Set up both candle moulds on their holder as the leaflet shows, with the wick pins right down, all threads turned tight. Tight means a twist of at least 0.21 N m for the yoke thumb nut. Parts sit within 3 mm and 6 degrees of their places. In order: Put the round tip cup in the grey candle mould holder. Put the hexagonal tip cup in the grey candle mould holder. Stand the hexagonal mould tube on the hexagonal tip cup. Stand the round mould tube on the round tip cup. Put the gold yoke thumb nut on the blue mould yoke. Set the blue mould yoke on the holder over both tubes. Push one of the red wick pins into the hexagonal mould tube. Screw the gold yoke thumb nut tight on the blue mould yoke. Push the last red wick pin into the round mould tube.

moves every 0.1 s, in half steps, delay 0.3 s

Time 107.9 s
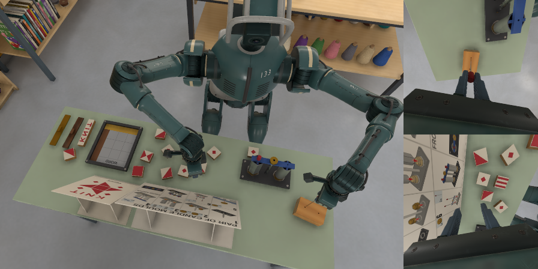C563 R490734330499600500484500599045e439659381 L602728301503600500554498584014e647678359

L470432563499482502500
L469436565499482502500e505466519
L467438568501482503500e501462519
L465440572502482501500
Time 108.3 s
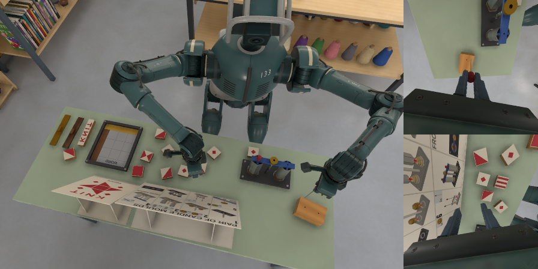C563 R490734330499600500484500599045e439659381 L598718310503600500547498588014e649674362

L464446574502480501500
L463452575501478503500
L462464573499480502500e497464519
L476496548499488502500e499472518
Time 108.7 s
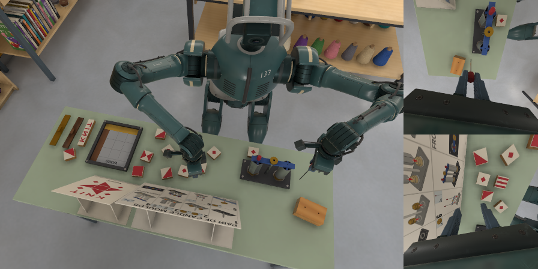C563 R490734330499600500484500599045e439659381 L590704324501600500535500594014e650667366

L490526517e504492509
L500526500
L501512498
hold
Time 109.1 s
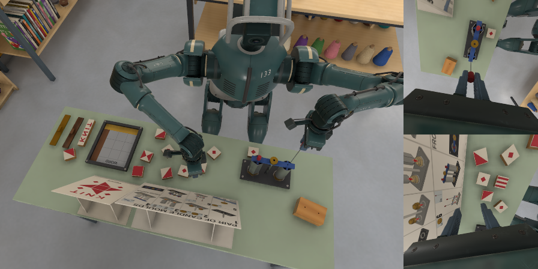C563 R490734330499600500484500599045e439659381 L583697338501600499522501597014e649660369

hold
L501514498
L500528496
L499528497
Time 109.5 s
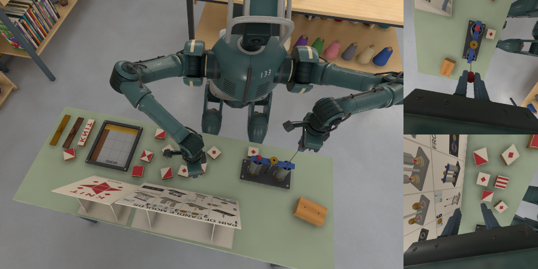C563 R490734330499600500484500599045e439659381 L583701338500600500522500598014e650661370

L500518500
L502512501
L501510498
L500508500
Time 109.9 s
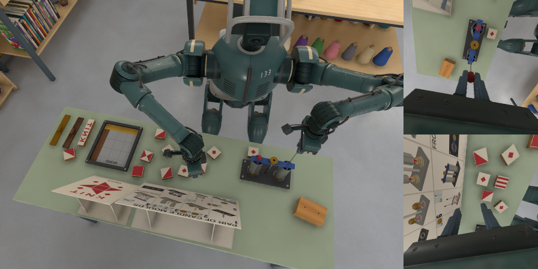C563 R490734330499600500484500599045e439659381 L583705338500600500522500598014e651663369

hold
L500500500
hold
L500506500
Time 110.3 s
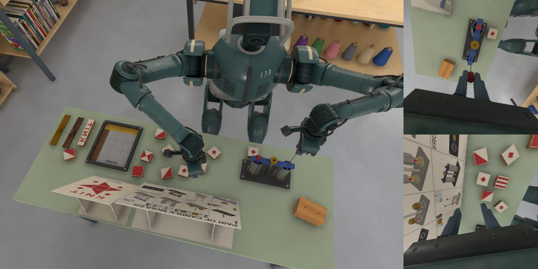C563 R490734330499600500484500599045e439659381 L583707338500600500522500598014e651664369

L500536500
L500570500
L501590498
L501590498e507530492
L500588500e507530492
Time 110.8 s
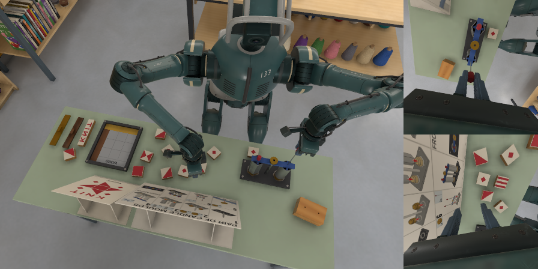C563 R490734330499600500484500599045e439659381 L583710338500600500522500598015e652665369

L500584500e505530491
L500560500e504524493
L500536500502498501500e502512497
L500522500
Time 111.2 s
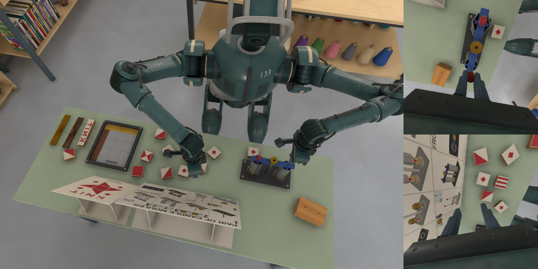C563 R490734330499600500484500599045e439659381 L584730338500600500522500598015e653672366

L500520500500500500500
L500514500
hold
hold
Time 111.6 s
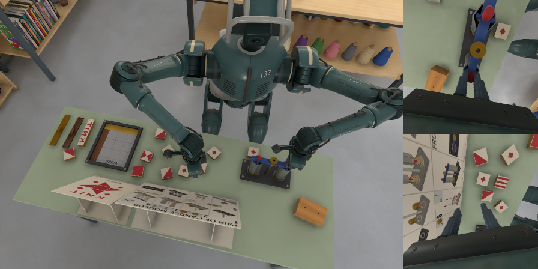C563 R490734330499600500484500599045e439659381 L584739338500600501521500598014e653676365

L498500499500500500521
hold
hold
L500500500
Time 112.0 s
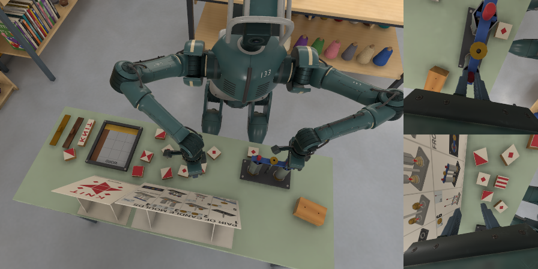C563 R490734330499600500484500599045e439659381 L584741338500600500521500598014e653676365

hold
hold
L500486500
L502460501
L512440507
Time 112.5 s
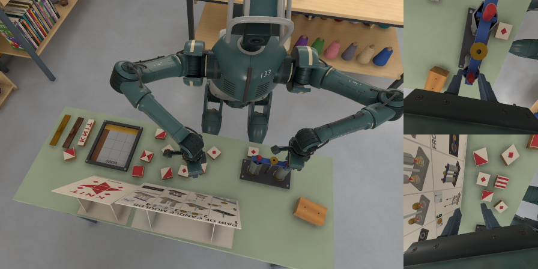C563 R490734330499600500484500599045e439659381 L583741338500600500521500598035e653676365

L534434517
L558438528
L575446534
L586456539
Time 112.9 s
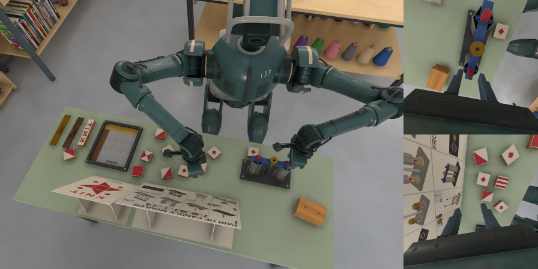C563 R490734330499600500484500599045e439659381 L584734338500600500521500598035e654674367

L591468541
L572482535
L536492518
hold
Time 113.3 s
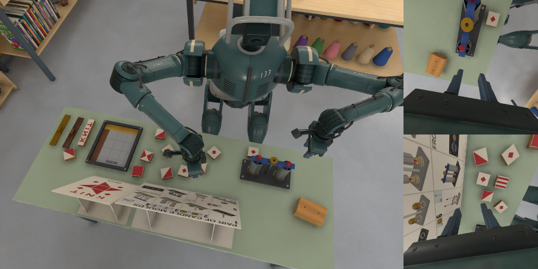C563 R490734330499600500484500599045e439659381 L599722345499600500521500598035e665676380

hold
L500502500
hold
hold
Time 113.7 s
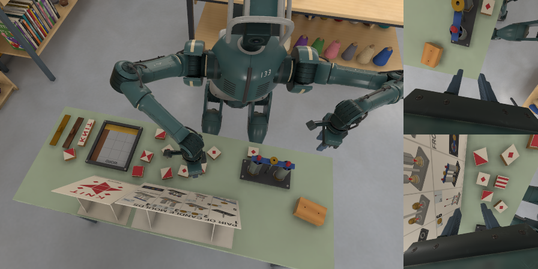C563 R490734330499600500484500599045e439659381 L608719349499600500522500598035e671680389

L502500501
hold
hold
hold
hold
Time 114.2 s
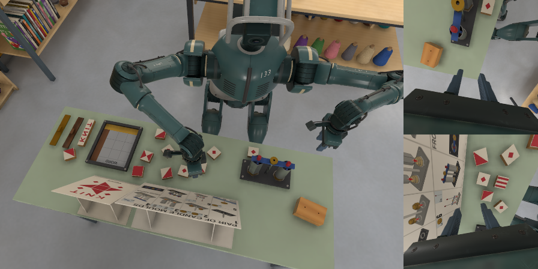C563 R490734330499600500484500599045e439659381 L609719350500600500521500598035e671680389

hold
hold
hold
hold
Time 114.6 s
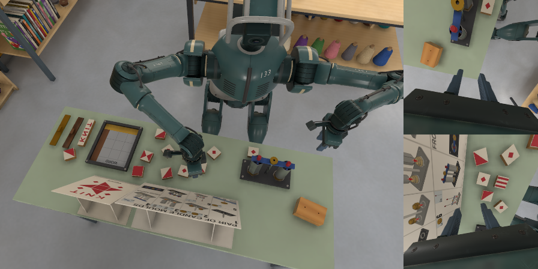C563 R490734330499600500484500599045e439659381 L609719350500600500521500598035e671680389

hold
hold
hold
hold
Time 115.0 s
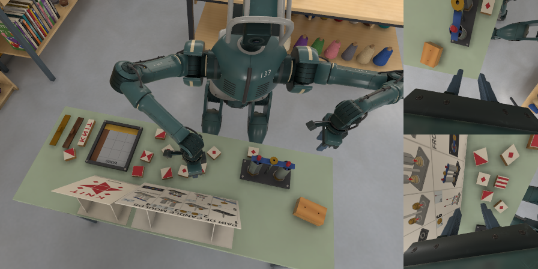C563 R490734330499600500484500599045e439659381 L609719350500600500521500598035e671680389

done
